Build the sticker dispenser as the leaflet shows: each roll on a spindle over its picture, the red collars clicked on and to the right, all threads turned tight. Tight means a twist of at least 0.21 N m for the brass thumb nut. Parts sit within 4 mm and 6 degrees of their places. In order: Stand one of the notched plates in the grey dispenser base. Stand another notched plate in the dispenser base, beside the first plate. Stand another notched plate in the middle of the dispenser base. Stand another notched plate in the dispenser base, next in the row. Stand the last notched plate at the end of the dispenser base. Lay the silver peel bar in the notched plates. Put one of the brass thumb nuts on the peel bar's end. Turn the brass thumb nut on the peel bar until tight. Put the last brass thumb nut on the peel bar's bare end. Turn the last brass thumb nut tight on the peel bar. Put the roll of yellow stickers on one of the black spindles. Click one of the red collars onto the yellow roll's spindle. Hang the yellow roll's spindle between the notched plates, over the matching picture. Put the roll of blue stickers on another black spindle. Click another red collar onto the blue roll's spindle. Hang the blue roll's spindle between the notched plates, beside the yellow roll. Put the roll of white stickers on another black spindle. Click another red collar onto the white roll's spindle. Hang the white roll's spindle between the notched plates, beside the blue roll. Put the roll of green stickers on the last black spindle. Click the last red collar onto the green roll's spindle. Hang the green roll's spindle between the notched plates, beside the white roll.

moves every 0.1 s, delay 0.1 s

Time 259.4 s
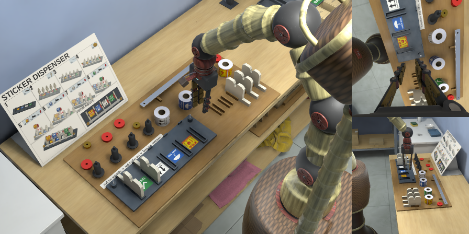C552 R523832525500600499445501584030e570690466

R530499534501533499500
R530499533501533499500
R530499533501533500500
R530499533501533500500
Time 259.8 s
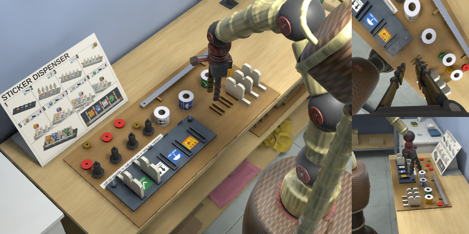C552 R535832539500600499491501600030e574691473

R530499533501533499500
R530499533501533499500
R529500533501532499500
R526508528501529500500
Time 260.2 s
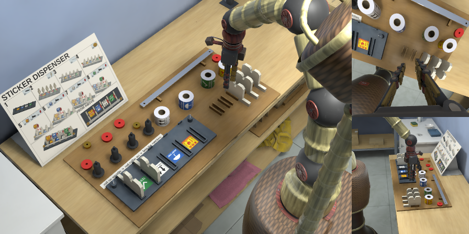C552 R547832554500600500538500592030e578693481

R521515523501524500500
R513518513501514499500
R505515504501505499500
R500508499
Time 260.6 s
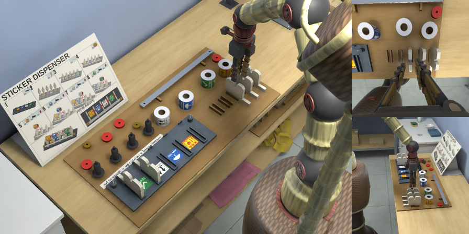C552 R556838564500600499567500574030e580698489

hold
hold
hold
hold
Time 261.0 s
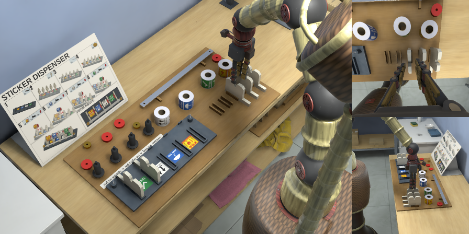C552 R556840564501600500568499574030e579699490

hold
R499498498
hold
R499498498
hold
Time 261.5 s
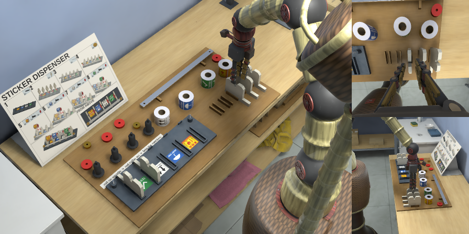C552 R556840564501600500568499574030e579699490

hold
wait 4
R500504498
R500510499499501500500
R500518499
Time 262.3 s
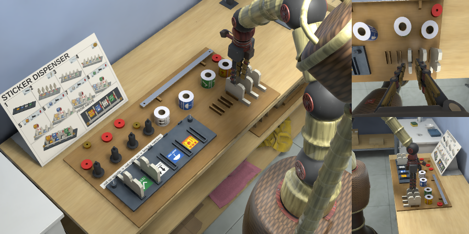C552 R556841564501600500568499574030e579699490

R500522500500500501470
R500521498
R500513498
R500505498
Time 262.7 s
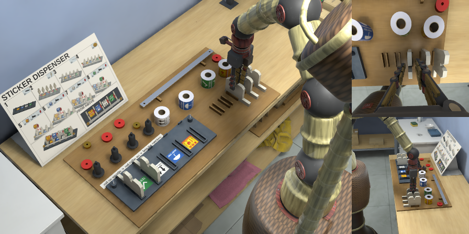C552 R556850564500600499568501573030e578704495

hold
hold
hold
hold
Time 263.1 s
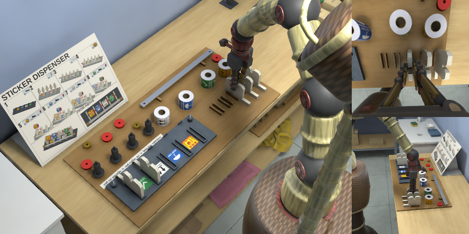C552 R556852564500600499568501573012e577705496

hold
R500492499
R500484498500499500500
R497470494500496500500
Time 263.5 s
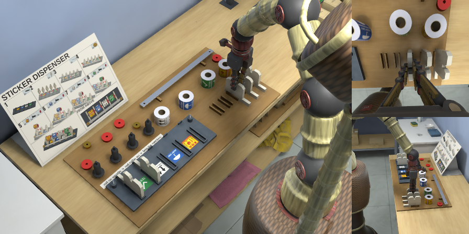C552 R556851564500600499568501573011e578704496

R494461488500490499500
R486464481500481499500
R479476474499472499500
R476489471499468499500
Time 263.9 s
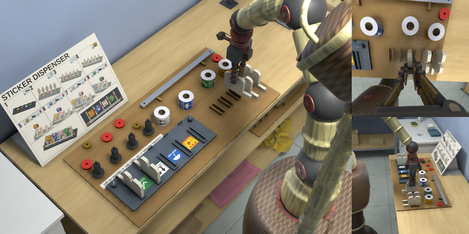C552 R553838560501600500556500583011e578697487

R475495471499467500500
R476498471499467500500
R477498471500467500500
R477498470500467500500
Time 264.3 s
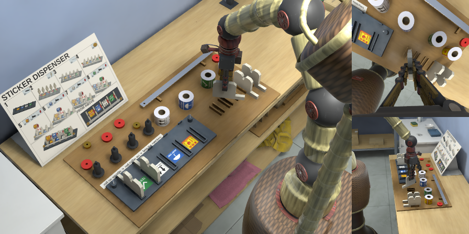C552 R542836548502600500511500599011e575694479

R476498470500467500500
R476498470499467500500
R477499470499467500500
R477498471500467500500
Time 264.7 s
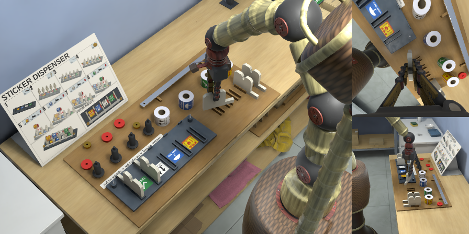C552 R532836536503600501463500593011e571692472

R477498471500468500500
R476498471500468500500
R476498472500467500500
R477498471500467500500
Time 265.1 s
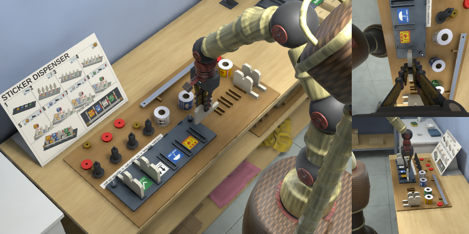C552 R522836523503600502424500565011e568691466

R477499471500468501500
R477498472500468501500
R477498472500467501500
R477498472500467501500
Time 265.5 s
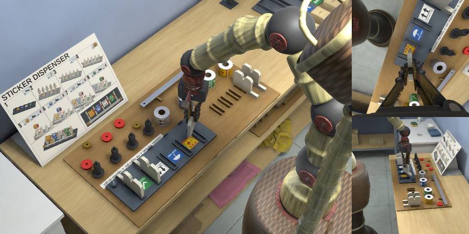C552 R512836511501600504402500522011e565690460

R477499471500468501500
R477498471500468501500
R478498472500467501500
R478498472500467501500
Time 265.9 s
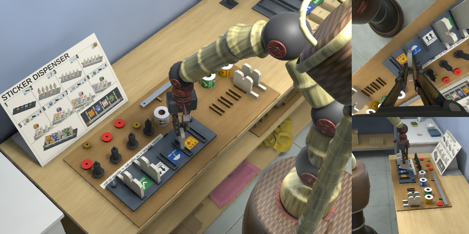C552 R502836499499600505403500474011e563690455

R478500473500468501500
R481508477500473501500
R486515482500479501500
R493517491500488501500
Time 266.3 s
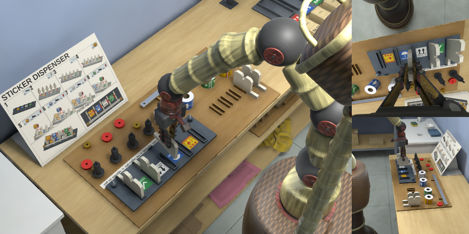C552 R492837488496600504425500434011e559690452

R498513498
R501507501
hold
hold
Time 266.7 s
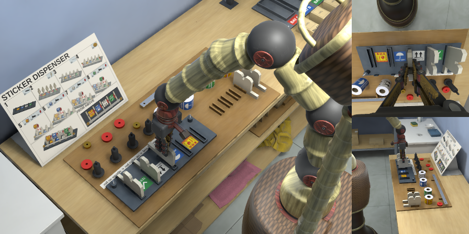C552 R490843486495600503432499426011e554693453

hold
hold
hold
R502498501
R503498501
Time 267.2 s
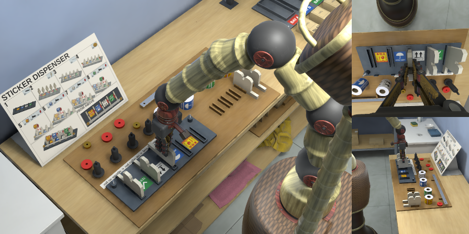C552 R490843486495600504432499426011e554693453

hold
hold
hold
hold
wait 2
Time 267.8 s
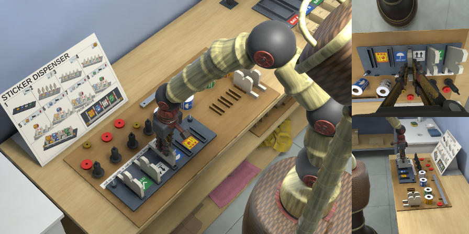C552 R490843486495600504432499426011e554693453

R501500501
R502502501
R502503500500500499500
R501502499
R501501499
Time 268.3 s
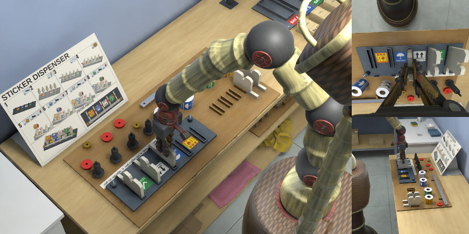C552 R490845486496600504432500426011e553694454

R503500501
R504500501
R503500499
R503500498
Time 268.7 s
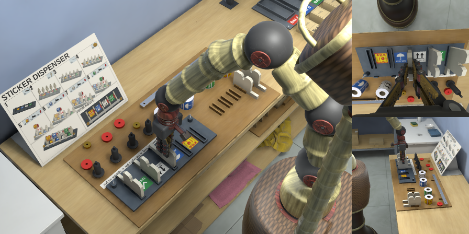C552 R491846486496600503432499427011e553694454

R503500498
R502500499
R500501501498500498500
R499502502497500497500
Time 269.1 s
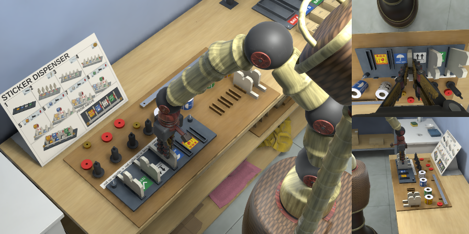C552 R491846485496600504432500426011e553694454

R499504502497500497500
R499503502498500498500
R500501502498500499500
hold
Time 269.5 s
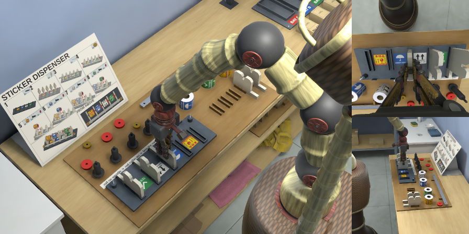C552 R490848486501600499432500427011e549697456

hold
R501499500500500500513
hold
hold
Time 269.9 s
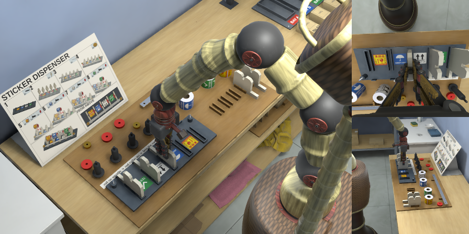C552 R490848486501600499432499427011e549697457

hold
R501499500
hold
hold
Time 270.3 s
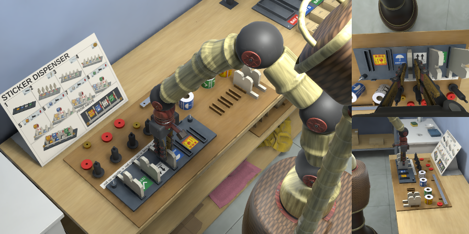C552 R490849486501600499432499426024e549697457

hold
R502492500
R502484501
R504470503500503500500
R507462507500507500500
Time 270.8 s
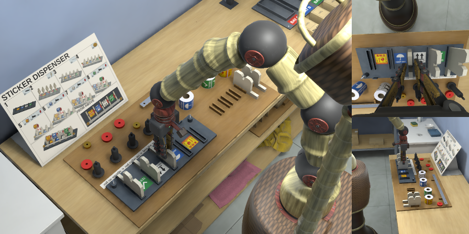C552 R490845486501600499432499427024e550696456

R516466517500517500500
R524478526500527499506
R528489532500532499500
R528496533500533499500
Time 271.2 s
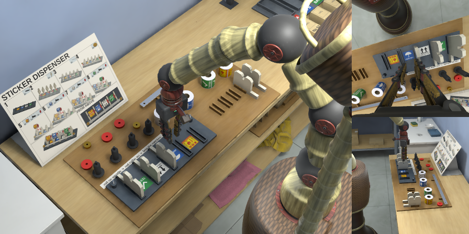C552 R497833494500600499414500449024e560690455

R529499532500533499500
R529499531501533499500
R529498531501534499500
R529498531501534500500
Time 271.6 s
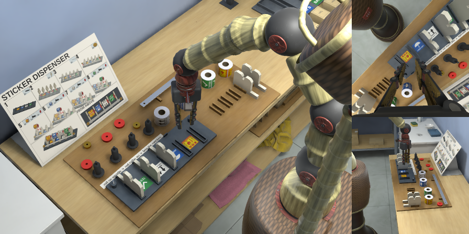C552 R508832508501600499400500495030e565689459

R529499532501533500500
R529499532501533499500
R528499532501533499500
R528499532501533499500
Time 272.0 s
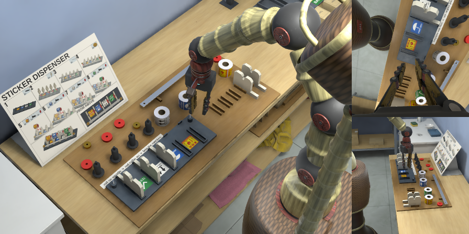C552 R520832521500600499410501543030e569689464

R529499531501533499500
R529499531501533499500
R528499531501533500500
R528499532500533500500
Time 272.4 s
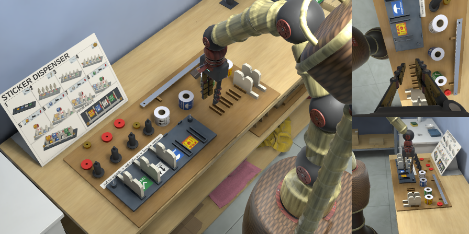C552 R532832535501600499440501580030e572690470

R528499532500533499500
R529499531501533499500
R528498531502533499500
R528498530501533499500
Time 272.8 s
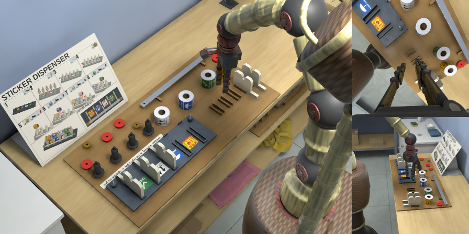C552 R544832548500600499485501599030e576692477

R527498530501533500500
R527499531501533500500
R528499531501533499500
R527500530501532499500
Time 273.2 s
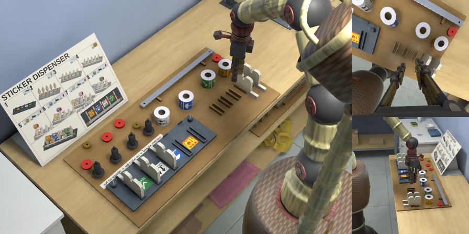C552 R555832562500600499533501594030e580695484

R524508526501529499500
R519516521501524500500
R511518511501514500500
R504514503
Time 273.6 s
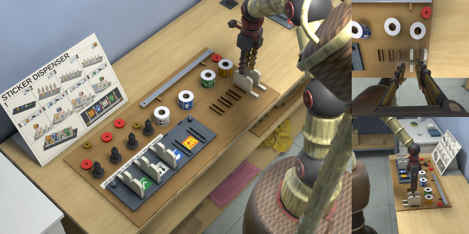C552 R564837573500600499567501574030e583700493

R500507498
hold
hold
hold
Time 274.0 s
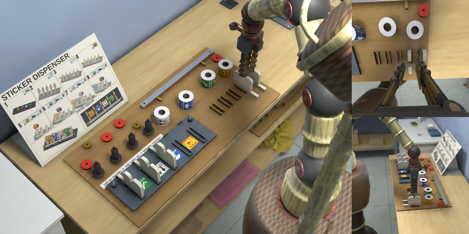C552 R565841573501600499568500574030e583702496

hold
hold
R500498498
R499498497
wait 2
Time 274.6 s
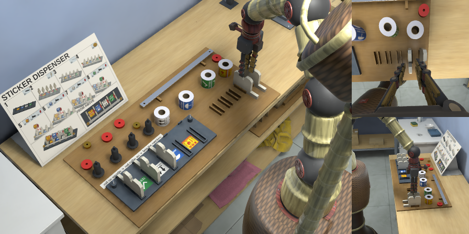C552 R564841573501600499568500574030e583702495

hold
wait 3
R500503499
R500509499
R500518499
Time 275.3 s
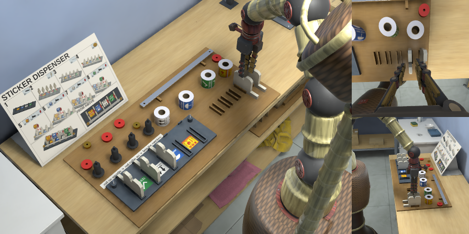C552 R564842573501600499568500574030e583702496

R500522499500501500470
R500520499
R500513499
R500505499
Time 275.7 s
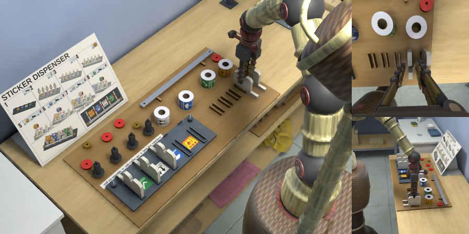C552 R564851573501600499568500573030e581707500

hold
hold
hold
hold
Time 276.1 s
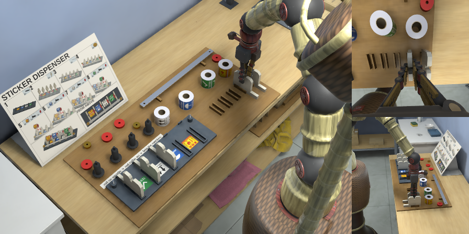C552 R564852573501600499568500573012e581708501

hold
R501492499
R500484498500499500500
R497470495500495500500
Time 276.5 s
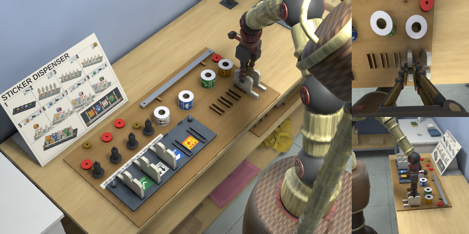C552 R564850573501600499568500573011e581707501

R493461489500489500500
R487465482500480499500
R481476475500472499500
R478488472499468499500
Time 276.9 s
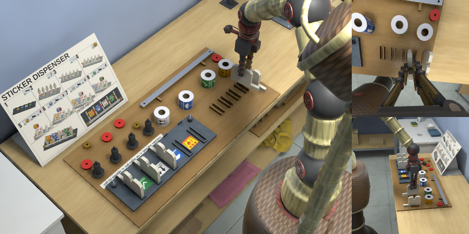C552 R560837568501600500551499586011e582700492

R478495473499467499500
R478498473499467499500
R478498473499468500500
R478498472499468500500
